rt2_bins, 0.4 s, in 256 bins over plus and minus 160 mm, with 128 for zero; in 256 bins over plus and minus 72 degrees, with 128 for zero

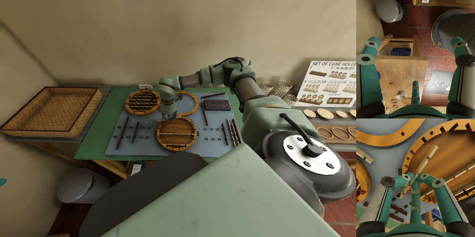R 489 -214 75, 4 -2 -100, -96 29 -4, 1, tips 0 -12 146, 5 4 146, -6 4 146. L 358 402 316, 0 0 -100, 0 -100 0, 142, tips 0 82 147, 71 -41 147, -71 -41 147. Base. Head -30 53. Camera 90 -37 645, 52 -31 -80, -51 -86 0

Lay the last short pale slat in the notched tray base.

0 122 105 118 128 127 113 251 128 128 128 128 128 128 128 128 128 128 128 128 128 128 128 0 128 128 128 128 128 128 128 128 128 128 128 128 128 128
